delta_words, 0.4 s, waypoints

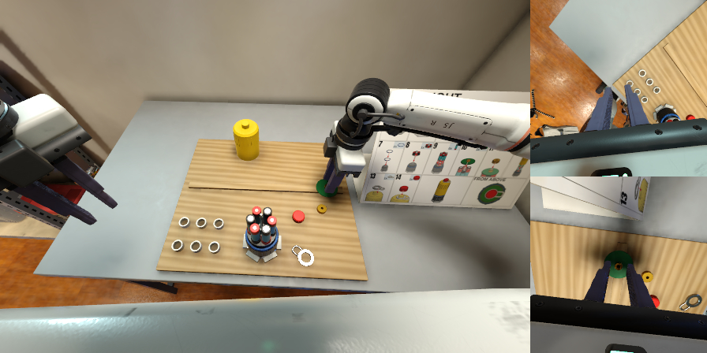R 179 475 312, 0 100 0, -7 0 -100, 32. L -273 299 148, 0 100 0, 60 0 80, 25. Base. Head -2 55. Camera 1324, 0 82 57, 100 0 0

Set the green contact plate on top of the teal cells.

R down 13 B500500500 E501500
